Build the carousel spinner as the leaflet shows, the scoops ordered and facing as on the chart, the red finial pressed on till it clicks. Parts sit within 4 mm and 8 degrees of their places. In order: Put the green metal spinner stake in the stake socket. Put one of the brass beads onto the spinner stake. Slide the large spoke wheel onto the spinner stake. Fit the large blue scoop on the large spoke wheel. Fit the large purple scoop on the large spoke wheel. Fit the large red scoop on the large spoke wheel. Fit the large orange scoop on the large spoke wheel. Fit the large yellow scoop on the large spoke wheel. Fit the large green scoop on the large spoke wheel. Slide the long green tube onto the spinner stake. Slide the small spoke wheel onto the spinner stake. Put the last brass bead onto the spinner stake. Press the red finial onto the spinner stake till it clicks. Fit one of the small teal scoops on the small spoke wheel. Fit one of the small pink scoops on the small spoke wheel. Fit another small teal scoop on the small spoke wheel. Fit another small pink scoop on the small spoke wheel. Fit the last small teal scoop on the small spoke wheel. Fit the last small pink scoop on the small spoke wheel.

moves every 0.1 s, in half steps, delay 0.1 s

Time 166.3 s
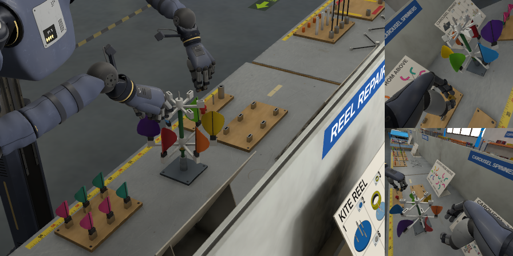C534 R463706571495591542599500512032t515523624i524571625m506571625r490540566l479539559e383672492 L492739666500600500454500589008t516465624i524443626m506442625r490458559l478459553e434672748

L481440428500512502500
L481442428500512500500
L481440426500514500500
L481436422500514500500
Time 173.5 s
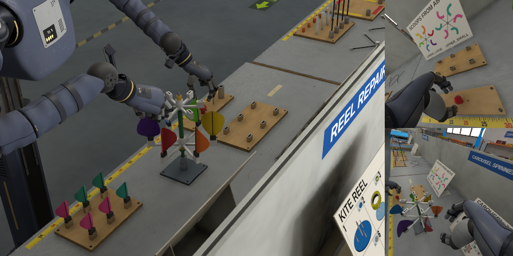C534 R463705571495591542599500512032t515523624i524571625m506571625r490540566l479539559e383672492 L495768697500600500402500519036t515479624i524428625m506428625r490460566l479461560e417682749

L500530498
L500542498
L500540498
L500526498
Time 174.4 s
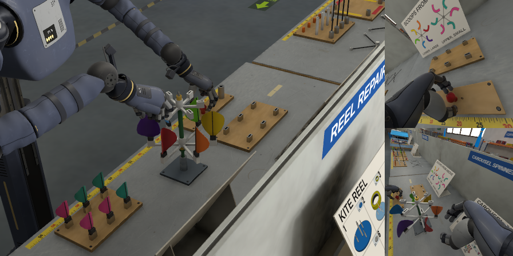C534 R463705571495591542599500512032t515523624i524571625m506571625r490540566l479539559e383672492 L495777696500600500402500519036t515479624i524428625m506428625r490460566l479461560e416690745

Lt500495500i500505500m500505500
Lt500496500i500506500m500505500
Lt500496500i500505500m500505500
Lt500496500i500506500m500505500
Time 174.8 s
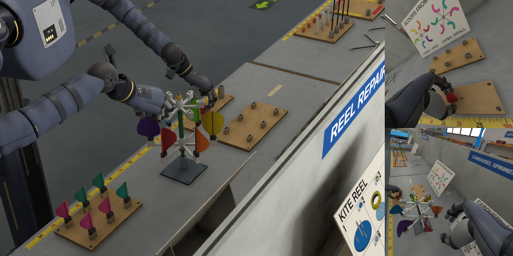C534 R463705571495591542599500512032t515523624i524571625m506571625r490540566l479539559e383672492 L495777696500600500402500519024t515473624i524434626m506434626r490460566l479461560e416690745

Lt500501500i500501500
Lt500496499i499502499m500502499l500500499
Lt501490497i499504498m500503498r500500497l500499498
Lt501486496i499505498m500504497l501500497
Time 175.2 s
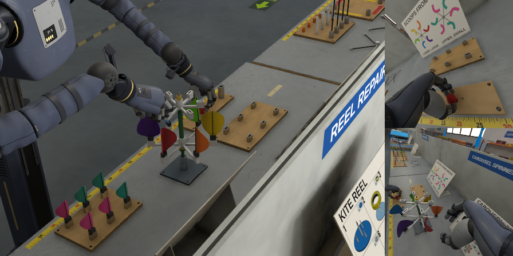C534 R463705571495591542599500512032t515523624i524571625m506571625r490540566l479539559e383672492 L495777696500600500402500519021t515474625i524438626m506437626r490460566l479461560e416690745

Lt501488497r500500497l501499497
Li499506498m500506498r500500497
Lr500500497l501500498
Li499506499r500500497l500500498
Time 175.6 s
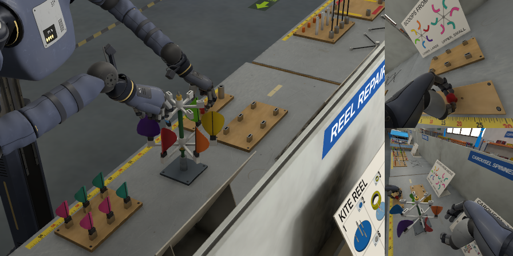C534 R463705571495591542599500512032t515523624i524571625m506571625r490540566l479539559e383672492 L495777696500600500402500519019t515471624i524438625m506437625r490460562l479460556e416690745

hold
L500498500t502486496i499507498m499507497r500499497l500500498
L500492500t503477492i498511496m499511495l500499498
L500482498500502500500t504473490i497514495m499513494
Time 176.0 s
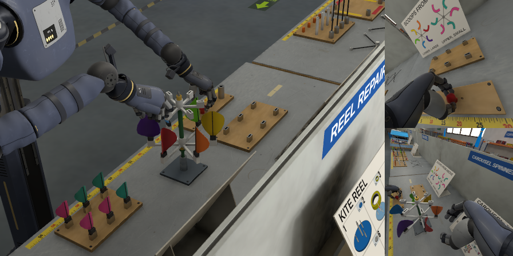C534 R463705571495591542599500512032t515523624i524571625m506571625r490540566l479539559e383672492 L495777696500600500402500519019t515471624i524438625m506437625r490460559l479460554e416690745

L498464488500506500500t504472490r500499498l500499499
L494446474500512500500l500499499
L492436460500520500500r500499499l500499499
L489432448500526502500r500499499
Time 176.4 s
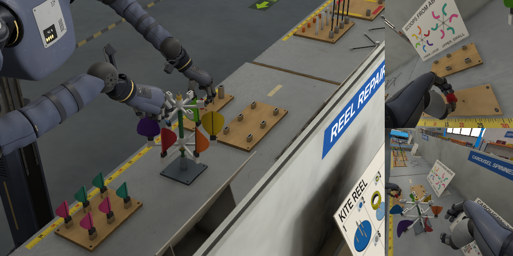C534 R463705571495591542599500512032t515523624i524571625m506571625r490540566l479539559e383672492 L495770694501600500403501524017t515470624i523438625m506438625r490459557l478459552e417685748

L489430440500528502500
L489428436500530500500
L485426430498532500500
L485422426498532500500
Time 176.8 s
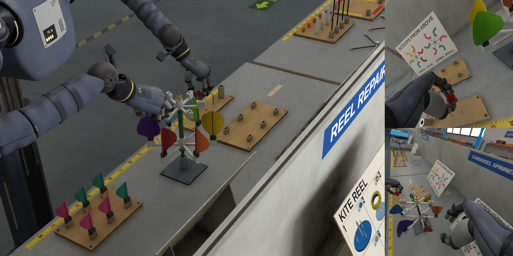C534 R463705571495591542599500512032t515523624i524571625m506571625r490540566l479539559e383672492 L492755681500600501410500543017t515470624i523438625m506438625r490458556l478458551e424676750

L487426428500532500500
L487430430500530502500t503473490i498515495r499499499
L487432430498530502500
L487432428498530500500
